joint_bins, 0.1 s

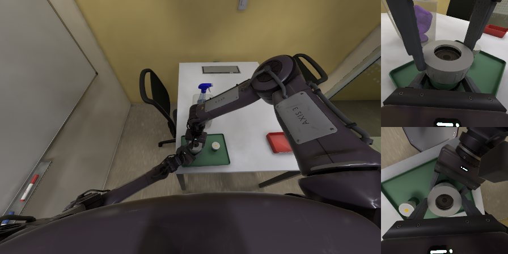R joints 94 5 -140 84 -40 9 -171, 466 -63 96, 0 0 -100, 31 95 0, 80. L joints 15 21 -67 72 5 3 -153, 468 -64 29, 58 -69 -42, -77 -64 0, 79. Torso joints 835. Base. Head -5 56. Camera 127 -5 785, 56 -5 -83, -8 -100 0

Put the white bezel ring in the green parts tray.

131 129 129 131 126 129 130 151 128 128 128 128 128 128 128 151 128 128 128 128 128 128
